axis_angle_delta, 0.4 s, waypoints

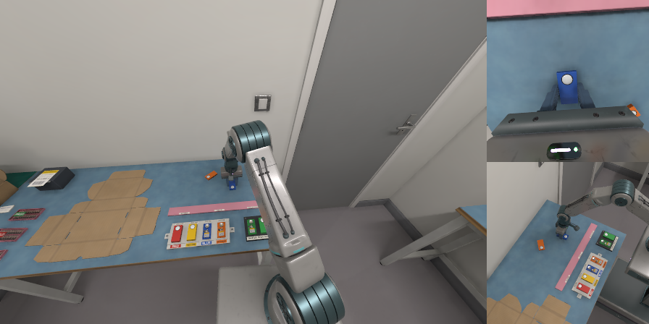R 602 178 14, 0 1 -100, -8 100 1, 36. Base. Camera 6 146 734, 73 -4 -68, -5 -100 0

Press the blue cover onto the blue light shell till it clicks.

position: 0.0 0.0 0.7; rotation: -0.03 -0.02 -1.00 0.2; gripper: 2.8
